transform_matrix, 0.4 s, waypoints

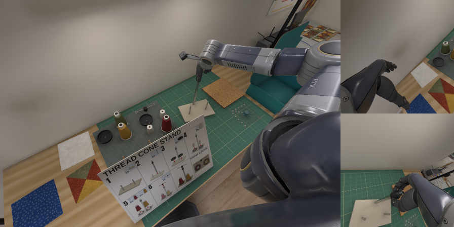R 583 -393 233, -1 0 -100, 85 -53 -1, 19, tips 16 31 124, 24 64 125, 7 65 126, -10 41 58, -21 40 52. L 443 380 370, 0 0 -100, -100 0 0, 96, tips 15 12 123, 21 -106 124, 4 -106 125, -13 -107 122, -28 -104 102. Base. Head -23 54. Camera 101 -28 735, 54 -23 -81, -39 -92 0
right matrix: 0.532 0.847 -0.007 0.583 0.847 -0.532 0.004 -0.393 0.000 -0.008 -1.000 0.233; gripper: 0.019; thumb: 0.016 0.031 0.124; index: 0.024 0.064 0.125; middle: 0.007 0.065 0.126; ring: -0.010 0.041 0.058; little: -0.021 0.040 0.052
left matrix: -0.001 -1.000 -0.004 0.443 -1.000 0.001 -0.002 0.380 0.002 0.004 -1.000 0.370; gripper: 0.096; thumb: 0.015 0.012 0.123; index: 0.021 -0.106 0.124; middle: 0.004 -0.106 0.125; ring: -0.013 -0.107 0.122; little: -0.028 -0.104 0.102
base: 0.000 0.000 0.000
head: -0.399 0.948

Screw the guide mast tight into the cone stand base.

right matrix: 0.981 0.195 0.000 0.584 0.195 -0.981 0.007 -0.394 0.001 -0.007 -1.000 0.233; gripper: 0.004; thumb: 0.017 0.041 0.121; index: 0.023 0.059 0.124; middle: 0.006 0.059 0.123; ring: -0.010 0.042 0.056
left matrix: -0.001 -1.000 -0.003 0.444 -1.000 0.001 -0.002 0.380 0.002 0.003 -1.000 0.370
head: -0.396 0.947
